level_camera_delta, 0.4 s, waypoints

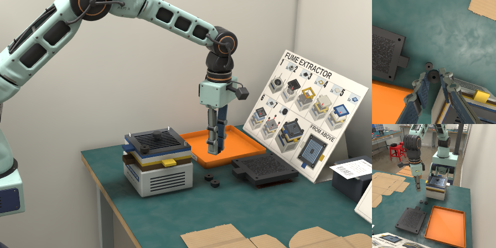R 87 668 1471, -1 100 0, -53 0 -85, 23. Base. Camera 806, 0 38 92, 100 -1 0

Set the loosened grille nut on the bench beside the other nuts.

R517588486499561499492 B499499500
